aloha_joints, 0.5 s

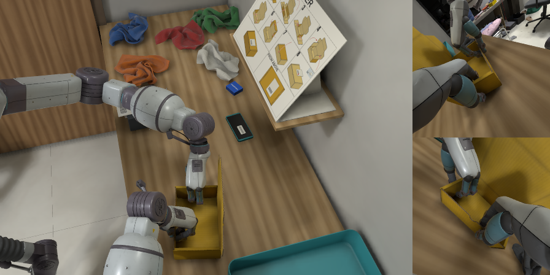R joints 69 44 -56 124 38 -94 63, 604 -120 44, -21 0 -98, 98 -1 -21, 0, tips 25 48 153, 29 66 153, 6 61 152. L joints 83 32 -63 88 92 -74 -59, 702 21 21, 0 -1 -100, 23 97 -1, 5, tips 21 -50 152, 30 -75 153, 6 -77 153. Torso joints 443. Base. Camera 550 -699 1239, 16 61 -78, 96 -26 0
[1.443, 0.555, -1.107, 1.529, 1.612, -1.289, -1.022, 0.05, 0.021, -0.050, 0.152, 0.030, -0.075, 0.153, 0.006, -0.077, 0.153, 1.209, 0.764, -0.980, 2.157, 0.664, -1.638, 1.093, 0.00, 0.025, 0.048, 0.153, 0.029, 0.066, 0.153, 0.006, 0.061, 0.152, 0.443, 0.000, 0.000, 0.000]

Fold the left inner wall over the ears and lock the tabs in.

[1.420, 0.653, -1.086, 1.549, 1.637, -1.274, -1.042, 0.00, 0.022, -0.058, 0.149, 0.030, -0.072, 0.152, 0.006, -0.077, 0.153, 1.256, 0.644, -1.038, 2.082, 0.647, -1.658, 1.070, 0.00, 0.026, 0.080, 0.138, 0.029, 0.049, 0.146, 0.007, 0.055, 0.149, 0.442, 0.000, 0.000, 0.000]
